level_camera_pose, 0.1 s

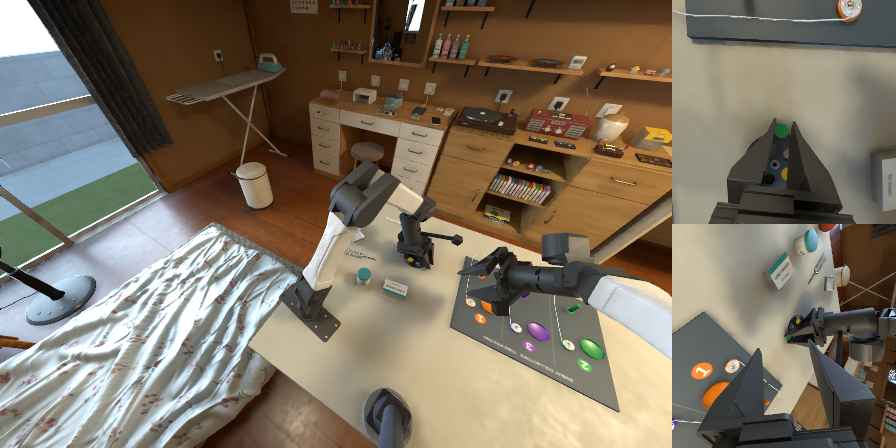R 337 519 296, -48 70 54, -45 -72 53, 60. L 316 633 433, 32 92 -24, -65 3 -76, 21. Camera 647, 0 71 70, 100 0 0
R584630324452570554455428553060 L579658358532592476435503424021

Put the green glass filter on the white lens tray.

L579658358532592476435503424018
